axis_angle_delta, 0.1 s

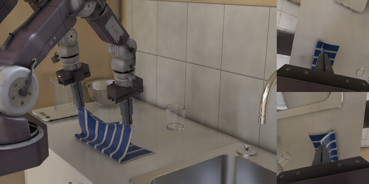R 507 12 137, 17 17 -97, -98 -7 -18, 2. L 462 259 141, 18 1 -98, 98 6 18, 2. Camera -185 -1023 575, 56 79 -26, 81 -58 0

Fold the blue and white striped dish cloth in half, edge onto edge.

right position: -2.2 -0.1 1.2; rotation: -0.23 0.96 0.13 0.5; gripper: 0.0
left position: -2.2 0.3 0.7; rotation: 0.01 0.99 -0.15 0.5; gripper: 0.0
